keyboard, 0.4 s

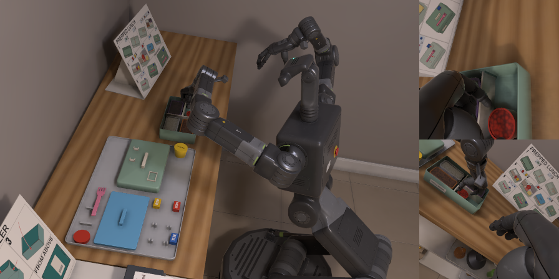R 397 1039 1812, 0 100 0, -99 0 11, 96, tips 15 -12 123, 21 106 124, 4 106 125, -13 107 122, -28 104 102. L 80 1259 1772, -2 98 -19, 46 -16 -87, 31, tips 15 -15 124, 16 -77 125, 6 -45 63, -10 -42 56, -22 -42 51. Base. Camera 1321, 8 62 78, 99 -12 0

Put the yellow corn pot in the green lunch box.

L> r19 s1 x1 index 0 -1 0 middle 0 1 8 ring 1 2 6 little 0 1 5
